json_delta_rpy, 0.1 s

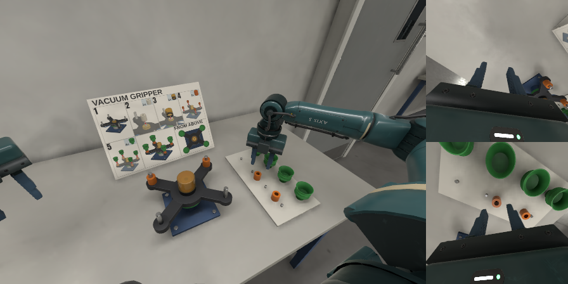R 420 -363 87, -1 0 -100, -78 -63 0, 42. L 440 233 203, 0 0 -100, 50 -87 0, 44. Base. Camera 108 -36 494, 73 -33 -60, -42 -91 0

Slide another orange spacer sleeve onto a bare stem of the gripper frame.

{"right": {"position": {"x": 0.7, "y": 0.3, "z": -9.0}}}
